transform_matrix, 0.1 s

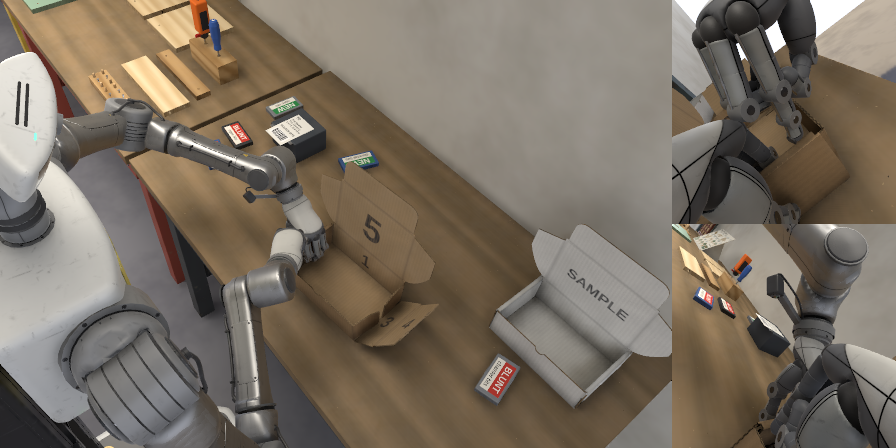R 493 77 88, 35 21 -91, 62 68 39, 0, tips 22 48 87, 18 53 135, 7 47 80, -11 43 72. L 545 97 30, 0 -7 -100, -3 100 -7, 5, tips 17 -43 132, 24 -64 135, 7 -64 135, -12 -63 131. Base. Camera 61 -603 1176, 41 49 -77, 79 -61 3
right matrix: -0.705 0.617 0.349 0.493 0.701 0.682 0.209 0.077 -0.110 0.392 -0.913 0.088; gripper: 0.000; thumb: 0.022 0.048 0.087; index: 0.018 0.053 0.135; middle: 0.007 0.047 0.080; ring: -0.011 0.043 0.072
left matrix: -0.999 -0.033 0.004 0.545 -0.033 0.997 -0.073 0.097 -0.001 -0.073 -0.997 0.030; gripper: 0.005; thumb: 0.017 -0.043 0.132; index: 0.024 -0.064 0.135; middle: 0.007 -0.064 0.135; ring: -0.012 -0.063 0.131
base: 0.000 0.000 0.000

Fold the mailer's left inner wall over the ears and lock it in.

right matrix: -0.703 0.629 0.331 0.495 0.702 0.688 0.183 0.074 -0.113 0.361 -0.926 0.059; thumb: 0.023 0.048 0.087; index: 0.019 0.052 0.135
left matrix: -0.999 -0.032 -0.001 0.546 -0.032 0.997 -0.074 0.097 0.004 -0.074 -0.997 0.030; gripper: 0.000; thumb: 0.018 -0.054 0.128; index: 0.024 -0.056 0.132; middle: 0.007 -0.062 0.134; ring: -0.011 -0.062 0.131
